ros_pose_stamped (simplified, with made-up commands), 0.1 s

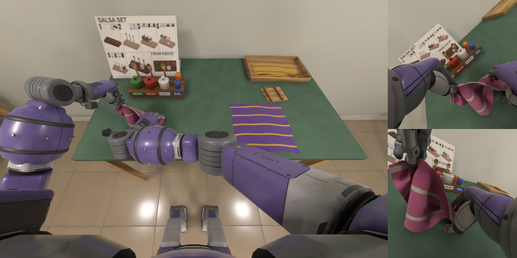R 444 207 32, 39 12 -91, 83 -48 29, 46, tips 15 16 124, 21 77 126, 4 77 126, -13 78 121. L 482 306 140, 14 -3 -99, -95 27 -14, 0, tips 13 -41 125, 21 -52 126, 4 -50 125, -12 -47 121. Base. Head 0 60. Camera 116 0 552, 50 0 -87, 0 -100 0
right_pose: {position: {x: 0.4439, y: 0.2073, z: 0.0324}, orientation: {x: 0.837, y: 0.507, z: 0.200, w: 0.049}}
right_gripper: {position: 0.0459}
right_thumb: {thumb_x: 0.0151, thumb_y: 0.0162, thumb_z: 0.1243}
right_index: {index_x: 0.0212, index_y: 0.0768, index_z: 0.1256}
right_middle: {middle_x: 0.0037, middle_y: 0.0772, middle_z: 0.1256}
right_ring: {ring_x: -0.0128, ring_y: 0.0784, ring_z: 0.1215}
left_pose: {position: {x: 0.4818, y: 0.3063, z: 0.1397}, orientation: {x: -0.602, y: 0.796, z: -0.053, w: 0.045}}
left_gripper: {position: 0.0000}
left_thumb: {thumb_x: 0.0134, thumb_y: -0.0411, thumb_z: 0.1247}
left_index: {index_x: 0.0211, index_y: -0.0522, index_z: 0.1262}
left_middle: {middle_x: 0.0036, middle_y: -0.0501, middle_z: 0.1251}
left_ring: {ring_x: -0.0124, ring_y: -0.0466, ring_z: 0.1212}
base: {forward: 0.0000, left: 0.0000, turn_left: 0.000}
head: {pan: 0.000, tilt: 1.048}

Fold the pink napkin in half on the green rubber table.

right_pose: {position: {x: 0.4489, y: 0.2053, z: 0.0325}, orientation: {x: 0.837, y: 0.507, z: 0.200, w: 0.049}}
right_gripper: {position: 0.0369}
right_thumb: {thumb_x: 0.0151, thumb_y: 0.0242, thumb_z: 0.1233}
right_index: {index_x: 0.0212, index_y: 0.0728, index_z: 0.1247}
right_middle: {middle_x: 0.0037, middle_y: 0.0752, middle_z: 0.1246}
right_ring: {ring_x: -0.0128, ring_y: 0.0714, ring_z: 0.1215}
left_pose: {position: {x: 0.4819, y: 0.3062, z: 0.1397}, orientation: {x: -0.602, y: 0.796, z: -0.053, w: 0.045}}
left_gripper: {position: 0.0004}
left_thumb: {thumb_x: 0.0187, thumb_y: -0.0715, thumb_z: 0.1103}
left_index: {index_x: 0.0188, index_y: -0.0314, index_z: 0.1165}
left_middle: {middle_x: 0.0047, middle_y: -0.0414, middle_z: 0.1207}
left_ring: {ring_x: -0.0124, ring_y: -0.0465, ring_z: 0.1211}
base: {forward: 0.0000, left: -0.0001, turn_left: 0.000}
